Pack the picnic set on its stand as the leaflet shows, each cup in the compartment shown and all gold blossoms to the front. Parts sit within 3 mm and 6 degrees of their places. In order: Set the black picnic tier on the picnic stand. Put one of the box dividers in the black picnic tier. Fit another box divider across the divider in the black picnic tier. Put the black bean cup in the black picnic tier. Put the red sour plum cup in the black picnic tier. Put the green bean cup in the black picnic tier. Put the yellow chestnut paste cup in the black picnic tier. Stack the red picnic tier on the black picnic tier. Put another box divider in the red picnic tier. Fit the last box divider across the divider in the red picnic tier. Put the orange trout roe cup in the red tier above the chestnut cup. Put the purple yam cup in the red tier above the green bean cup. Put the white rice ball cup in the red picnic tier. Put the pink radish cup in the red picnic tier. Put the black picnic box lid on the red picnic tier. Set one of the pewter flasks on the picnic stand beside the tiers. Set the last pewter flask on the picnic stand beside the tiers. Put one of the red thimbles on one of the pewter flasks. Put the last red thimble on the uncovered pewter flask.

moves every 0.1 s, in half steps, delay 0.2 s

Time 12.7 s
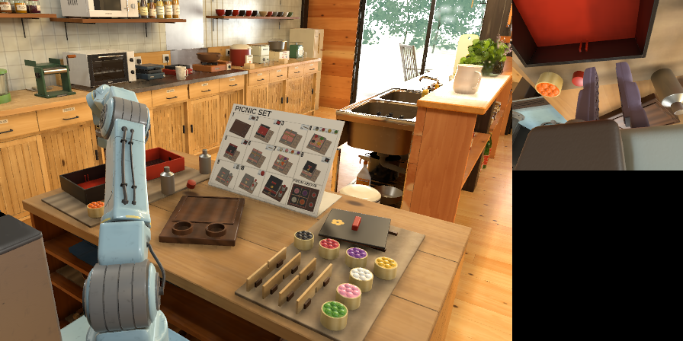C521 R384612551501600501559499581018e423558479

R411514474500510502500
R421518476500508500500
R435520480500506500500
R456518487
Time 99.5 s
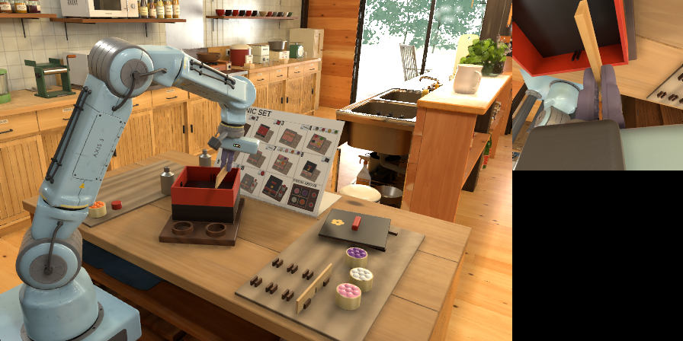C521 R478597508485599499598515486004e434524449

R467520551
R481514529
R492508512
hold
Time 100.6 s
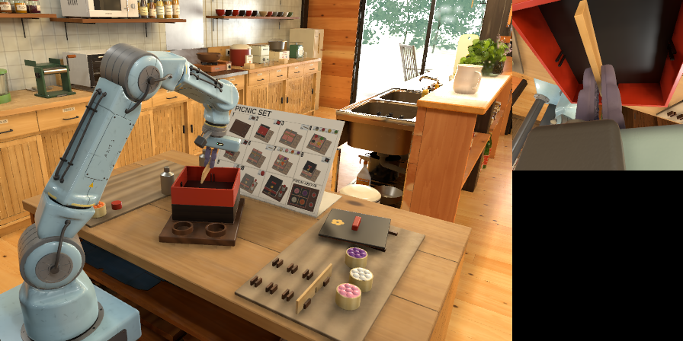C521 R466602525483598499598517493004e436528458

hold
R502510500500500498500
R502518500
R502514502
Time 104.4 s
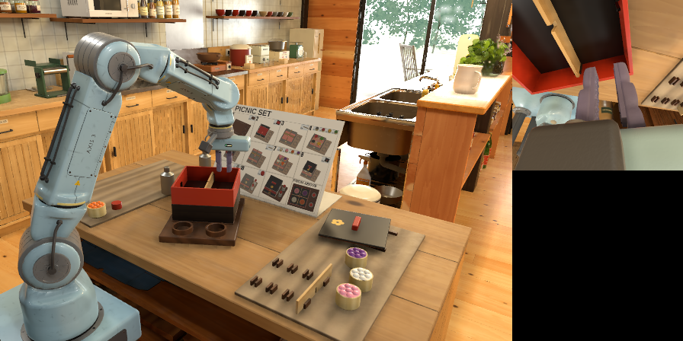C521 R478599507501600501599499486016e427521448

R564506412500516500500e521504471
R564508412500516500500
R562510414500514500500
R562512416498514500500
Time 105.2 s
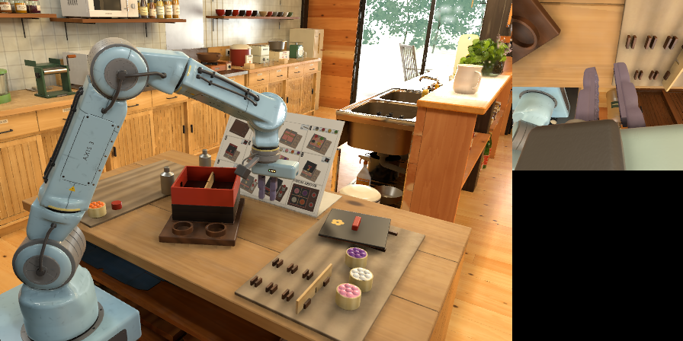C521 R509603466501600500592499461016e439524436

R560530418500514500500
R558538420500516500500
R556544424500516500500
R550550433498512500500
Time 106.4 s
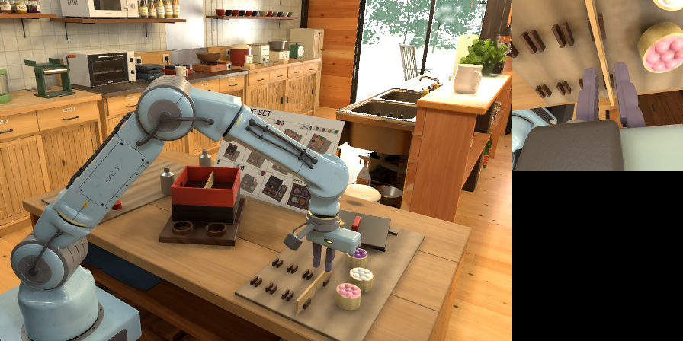C521 R534623432501600500583499444016e460538426

R500534500e512512490
R502540500e516514490
R502536498
R502526500
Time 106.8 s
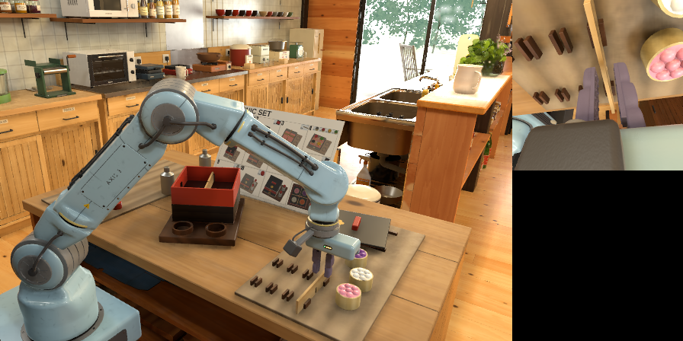C521 R535628432501600500583499444016e462539425

R502516498
R502506498
hold
hold
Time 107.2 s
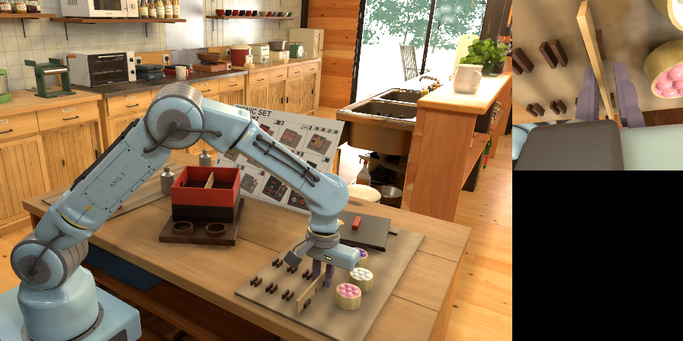C521 R535633432501600500583499444016e464542425

R500500500500500500484
hold
hold
hold
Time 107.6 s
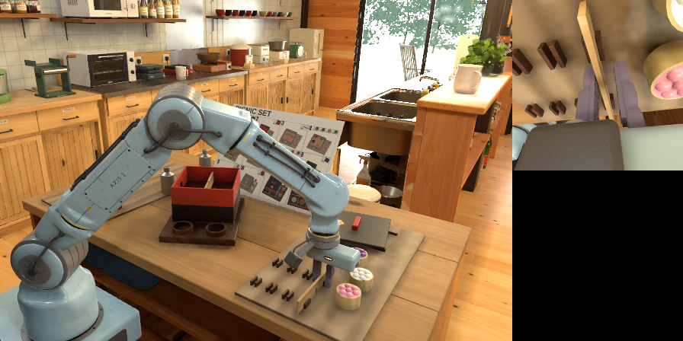C521 R535633432501600500583499444014e464542425

hold
hold
hold
hold
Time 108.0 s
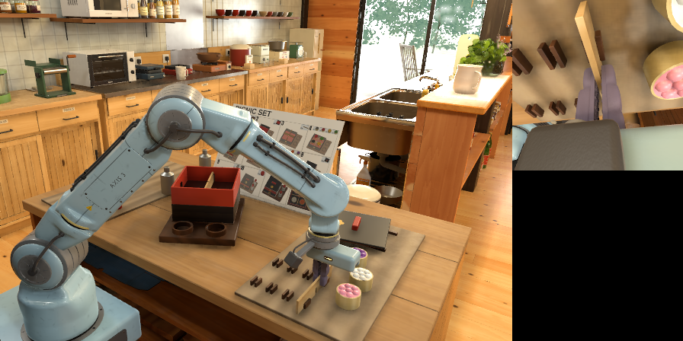C521 R535633432501600500583499444004e464542425

R500482500
R500462502
R496436506500502500500
R492418512500504502500
R479412529502512502500
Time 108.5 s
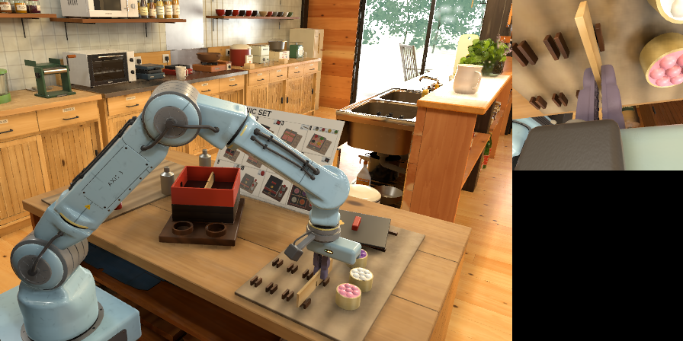C521 R535625432501600500582499443004e461539425

R467422547502518504500
R456434561502524504500
R450446569502528504500
R444458574504530506500
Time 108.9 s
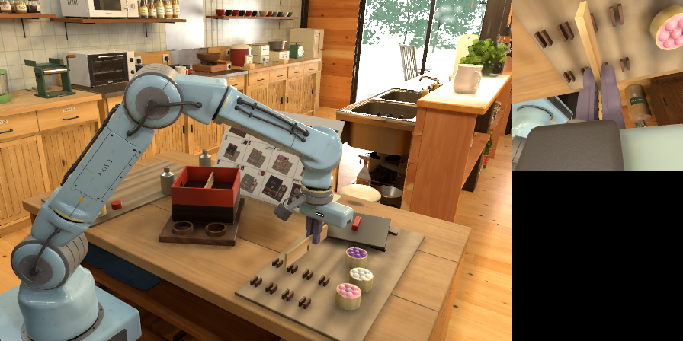C521 R529609440499600501576501435004e455533428

R444466578504530506500
R442474580504528504500
R440478584504528504500
R442482582504528504500
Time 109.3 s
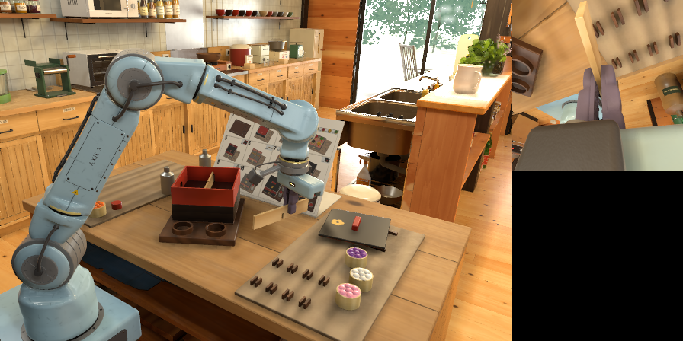C521 R515600459497600504557506418004e442526436

R442488582504530504500
R442492582504530504500
R440492584504530502500
R442496582504528502500
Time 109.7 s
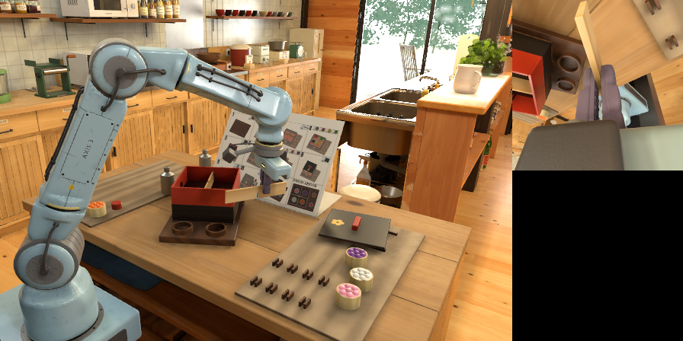C521 R504597475495600508540509409004e435523440

R442498582506528502500
R442502584506530502500
R442502584506530502500
R442506584506528502500
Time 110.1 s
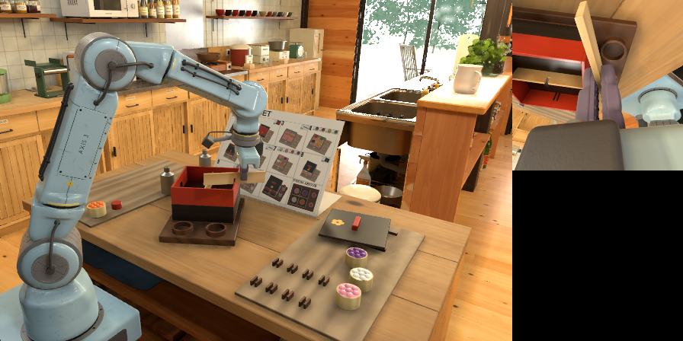C521 R489597495496599513516514402004e426520446

R444512580504526502500
R448516573504520500500
R456518563502514500500
R471516541502508500500
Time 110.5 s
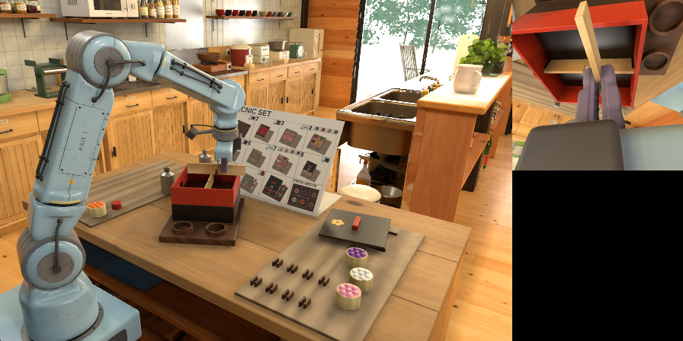C521 R478598511498598517498517401004e423520449

R483514524
R492508510
R498502504
hold
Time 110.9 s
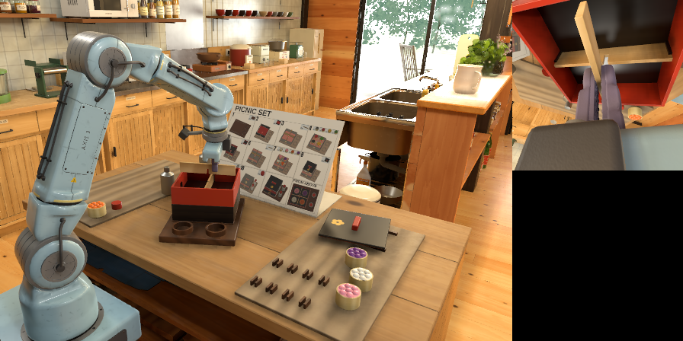C521 R472602519499598519493518402004e422521453

hold
R500508500498500500500
R502516500
R502514500e512504500
R504506498
R502510498500500498500
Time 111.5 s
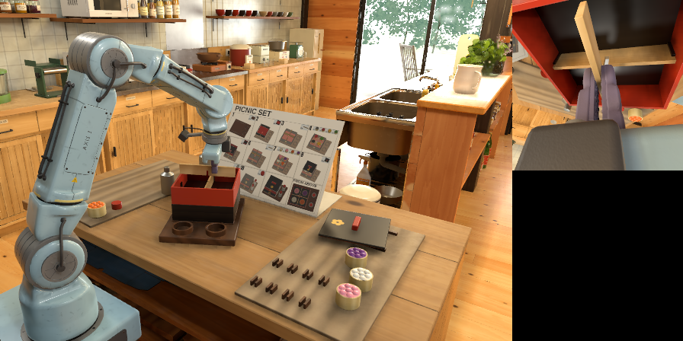C521 R472604520499598518493517402004e424521454

R500520500498500494500
R500524500
R500522500500502498500
R500514498
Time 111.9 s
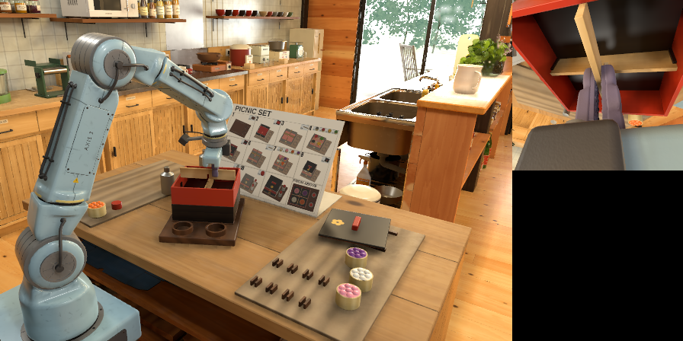C521 R472606519501599517493517402004e424522454

R500506496498500500500
R500504498490500500500
R500506502484500500500
R500506504488500502500
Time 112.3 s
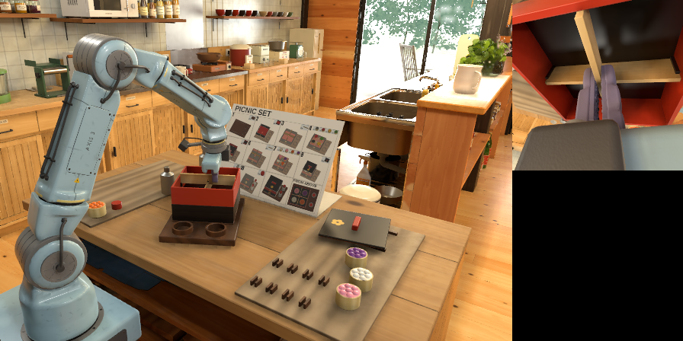C521 R472610519502599517493517402004e424522455

hold
R500500500
hold
R500500500498500500500
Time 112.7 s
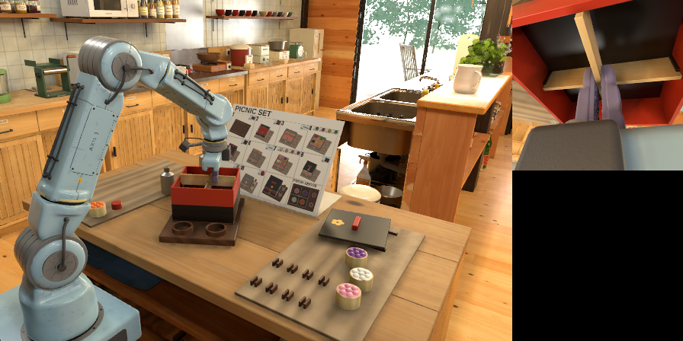C521 R472611520501600509493509401004e426523458

R500508500490500500500
R500516502482500499500
R500520502486500502500
R498520498
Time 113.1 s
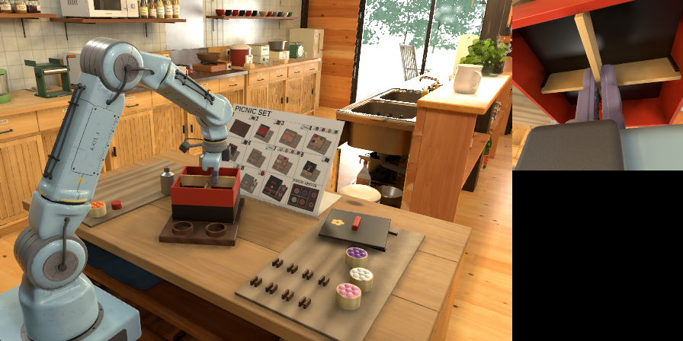C521 R472612520501600502493502400004e427525461

R500516498
R500510500500500500510
R500506500500500500507
hold
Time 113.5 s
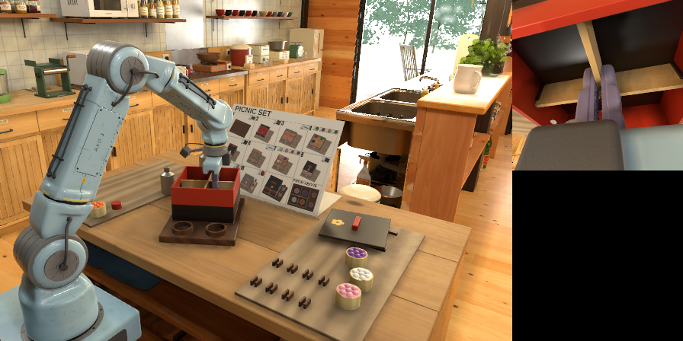C521 R472615520501600499493500400005e428526463

hold
hold
hold
R500486502
R500468506
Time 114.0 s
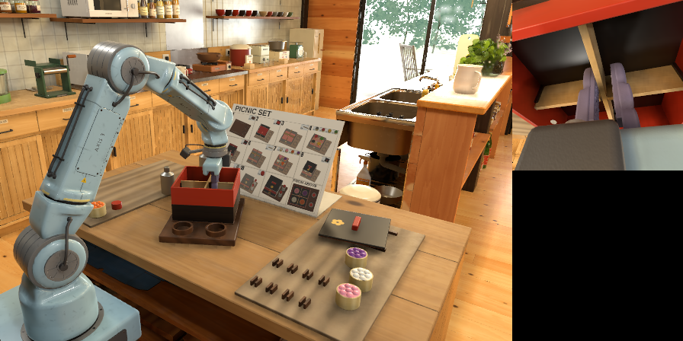C521 R472616520501600500493500400013e428526463

R498446504
R490432502500500500540
R458444501500500500540
R424464504500500500540
